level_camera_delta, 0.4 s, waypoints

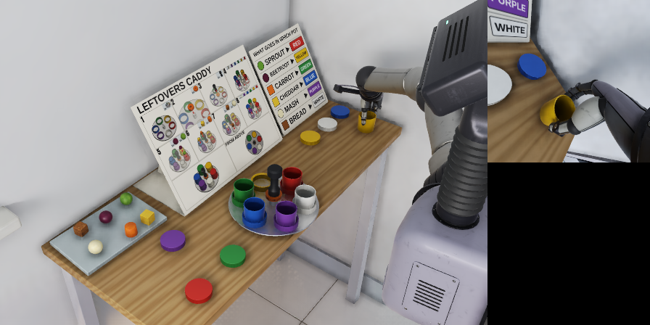R 367 903 1393, 0 100 -1, 47 0 88, 53, tips 12 6 105, 20 72 106, 5 72 106, -8 34 56. Base. Camera 950, 0 61 79, 100 0 0

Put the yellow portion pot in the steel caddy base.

R500506500500500500479t500506500i500493500m500493499r500500500 B500500500
